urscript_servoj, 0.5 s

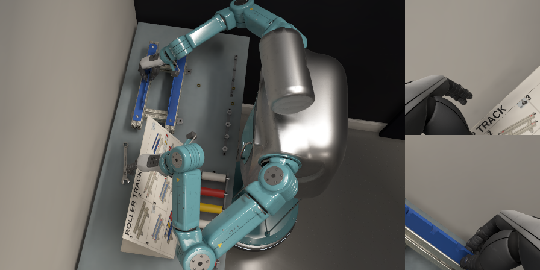R joints 48 52 -59 106 31 -57 60, 541 -239 884, 9 14 -99, 100 -3 9, 0, tips 15 41 125, 21 54 125, 4 55 125. L joints 71 49 -32 134 64 -115 59, 419 236 1142, 0 0 -100, -100 0 0, 96, tips 15 12 123, 21 -106 124, 4 -106 125. Torso joints 328. Base. Camera 262 657 2365, 2 -42 -91, -99 -14 4
servoj([0.8460, 0.9051, -1.0304, 1.8476, 0.5351, -0.9885, 1.0499]) # right
rq_move(255) # right
set_thumb([0.015, 0.041, 0.125]) # right
set_index([0.021, 0.054, 0.125]) # right
set_middle([0.004, 0.055, 0.125]) # right
servoj([1.2326, 0.8602, -0.5606, 2.3464, 1.1225, -2.0130, 1.0378]) # left
rq_move(0) # left
set_thumb([0.015, 0.012, 0.123]) # left
set_index([0.021, -0.106, 0.124]) # left
set_middle([0.004, -0.106, 0.125]) # left
set_torso([0.328])
set_base([0.000, 0.000, 0.0000])

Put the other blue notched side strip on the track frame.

servoj([0.8454, 0.9034, -1.0303, 1.8468, 0.5337, -0.9886, 1.0506]) # right
rq_move(241) # right
set_thumb([0.015, 0.037, 0.125]) # right
set_index([0.021, 0.057, 0.126]) # right
set_middle([0.004, 0.059, 0.126]) # right
